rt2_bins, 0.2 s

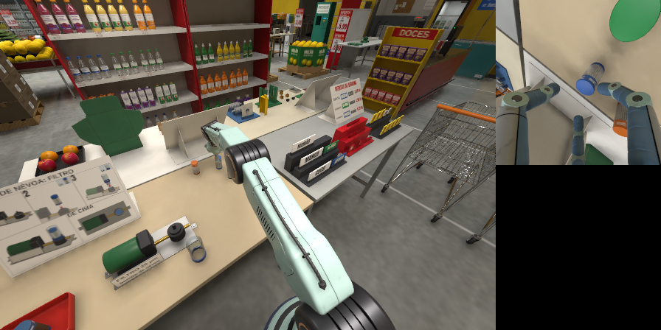R 792 -185 113, 47 -25 -85, 3 96 -27, 66, tips 0 -40 146, 36 20 146, -35 21 147. Base. Camera 38 160 718, 61 -45 -65, -59 -80 0

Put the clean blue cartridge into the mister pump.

0 130 127 109 128 128 128 136 128 128 128 128 128 128 128 128 128 128 128 128
